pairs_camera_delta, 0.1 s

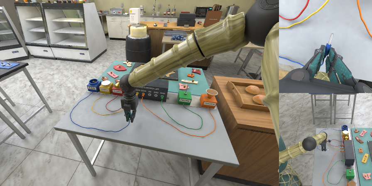R -50 138 723, 0 79 61, 97 16 -21, 13. Camera 616, 0 -79 -61

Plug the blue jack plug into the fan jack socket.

position x=+22 y=-35 z=+7 rotation rx=-0.5 ry=-0.4 rz=-0.3 grip=-13
